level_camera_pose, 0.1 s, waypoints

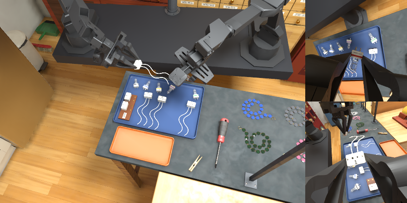R -111 666 535, 76 59 -28, -30 -7 -95, 34. L 81 723 505, -17 97 17, 68 25 -69, 22. Camera 1746, -6 87 49, 100 7 0
R472667384576559472470493405034 L520681376483597517568525431022

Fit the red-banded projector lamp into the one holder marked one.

R481666379576559472470493405025 L521661368455589505527520406012
